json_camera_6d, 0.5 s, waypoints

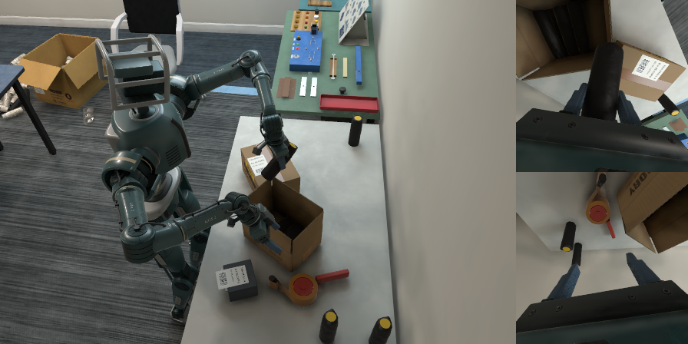R 60 212 1357, 59 58 57, -4 -68 73, 85. L 81 -41 1610, 15 59 79, -42 -69 59, 51. Base. Camera 1496, -4 -68 -73
{"right": {"position": [0.060, 0.212, 1.357], "rotation": [-0.808, 0.455, 0.375, -0.041, -0.678, 0.734], "gripper": 0.085}, "left": {"position": [0.081, -0.041, 1.610], "rotation": [-0.895, 0.421, -0.146, -0.419, -0.686, 0.595], "gripper": 0.051}, "base": [0.000, 0.000, 0.000]}

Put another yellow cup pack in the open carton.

{"right": {"position": [0.047, 0.238, 1.313], "rotation": [-0.710, 0.403, 0.578, 0.127, -0.734, 0.668], "gripper": 0.085}, "left": {"position": [0.033, 0.032, 1.561], "rotation": [-0.687, 0.562, -0.460, -0.706, -0.667, 0.240], "gripper": 0.049}, "base": [0.000, 0.000, 0.000]}
